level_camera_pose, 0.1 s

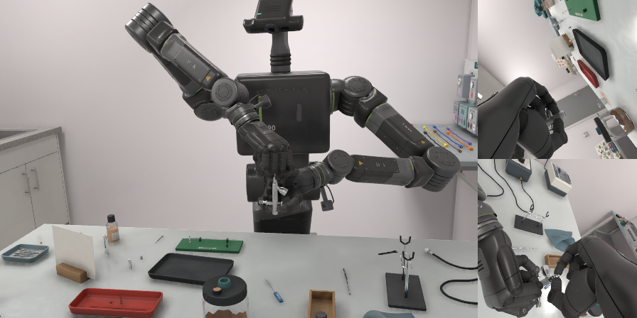R 68 285 930, 3 100 -5, 73 -5 -68, 0, tips 17 35 106, 20 54 108, 6 43 68, -10 41 60, -21 40 54. L 62 351 926, -37 22 -90, 92 0 -38, 0, tips 18 -35 106, 19 -55 108, 7 -45 62, -11 -43 55, -23 -42 51. Base. Camera 502, -1 24 97, 100 4 0
R517571482503600495573495432000t500500500i500500500m500500500r500500500l500500500 L515588481463522410592500462000t500500500i500500500m500500500r500500500l500500500 B500500500

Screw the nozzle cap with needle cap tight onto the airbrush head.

R517571483502600495559495420000t501503499i500497499 L516588481463522410592500462000t502480488i505520482m500500499l501500499
